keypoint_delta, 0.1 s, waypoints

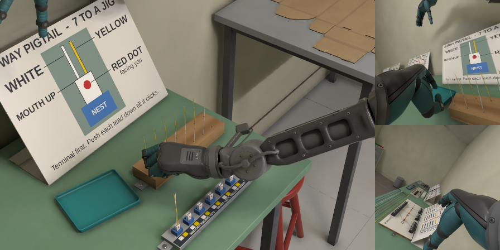R -309 536 898, -27 91 -31, -61 -41 -68, 96, tips 15 -12 123, 21 106 124, 4 106 125, -13 107 122. L -72 856 879, -51 78 36, 85 51 8, 6, tips 18 -32 106, 18 -63 108, 6 -43 74, -10 -40 66. Base. Camera 941, -1 64 77, 100 1 0

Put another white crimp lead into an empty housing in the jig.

R500501499500499501500499500t500500500 L591538557435408551440407518t500500500i500500500m500500500r500500500 B500500500
